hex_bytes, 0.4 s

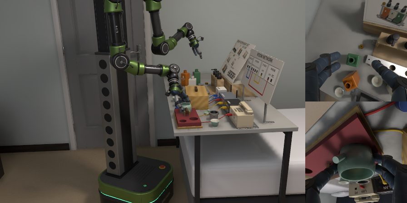R 170 592 1697, 43 87 -23, 48 -1 88, 63, tips 0 -40 145, 12 39 146, -12 40 146. L 357 397 2389, 35 88 30, 27 22 -94, 62, tips 0 40 145, 12 -39 147, -12 -39 147. Base. Camera 654, -1 31 95, 100 4 0

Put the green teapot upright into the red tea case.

8098058158008008009DF8007D781780081D80A80081E80780080080080080080081D800800800800800800800800800800800800
